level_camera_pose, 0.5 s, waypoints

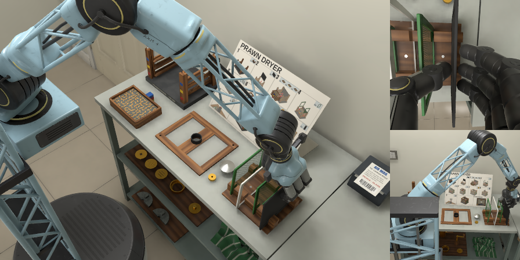R 266 908 608, 27 96 11, 65 -9 -75, 8, tips 0 -17 174, 30 15 177, 0 15 177, -30 15 177. Camera 1066, 0 74 67, 100 0 0
R566727402527596511565491425008t500500500i500500500m500500500r500500500

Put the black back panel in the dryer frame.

R566729402528595511564490424009t500500501i500499500m500499500r500499501
